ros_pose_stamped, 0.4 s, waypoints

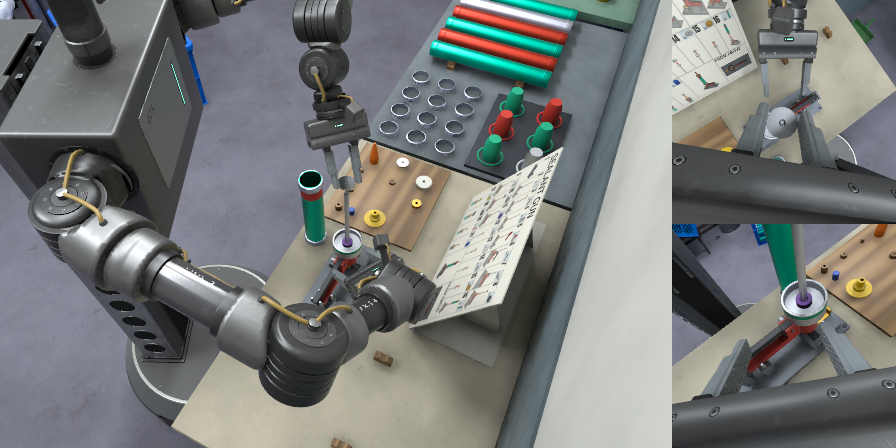R 466 -121 154, -46 66 -60, 82 57 0, 76. L 448 -38 333, 19 -54 -82, -94 -34 0, 33. Base. Camera 472 -694 1109, -4 58 -82, 100 4 -2
right_pose: {position: {x: 0.4657, y: -0.1213, z: 0.1543}, orientation: {x: -0.415, y: -0.793, z: -0.206, w: 0.395}}
right_gripper: {position: 0.0759}
left_pose: {position: {x: 0.4480, y: -0.0384, z: 0.3326}, orientation: {x: 0.780, y: -0.548, z: 0.247, w: 0.174}}
left_gripper: {position: 0.0328}
base: {forward: 0.0000, left: 0.0000, turn_left: 0.000}

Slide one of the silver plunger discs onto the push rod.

right_pose: {position: {x: 0.4654, y: -0.1212, z: 0.1544}, orientation: {x: -0.415, y: -0.793, z: -0.206, w: 0.395}}
left_pose: {position: {x: 0.4474, y: -0.0383, z: 0.3207}, orientation: {x: 0.780, y: -0.548, z: 0.248, w: 0.174}}
left_gripper: {position: 0.0274}
